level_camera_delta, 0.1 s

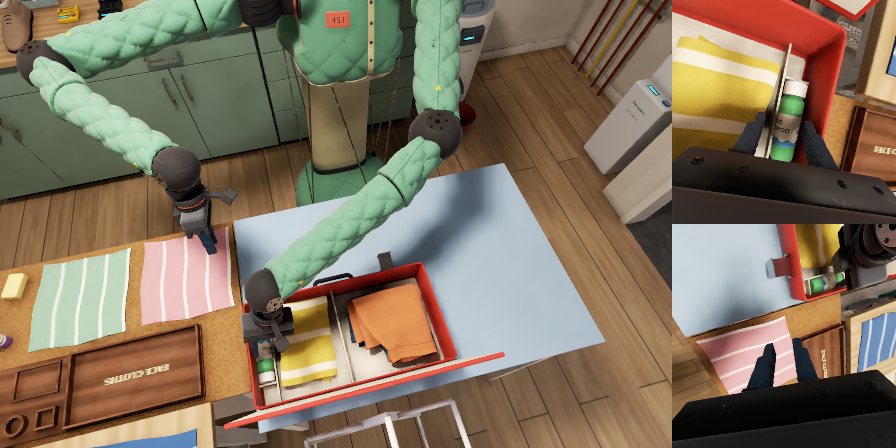R -312 792 391, 8 94 -33, 22 -34 -91, 24. L -188 942 184, -11 92 -38, -95 -20 -22, 50. Base. Camera 1836, -3 87 49, 100 3 0

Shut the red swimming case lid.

R500500500 L503489503500500500500 B500500500
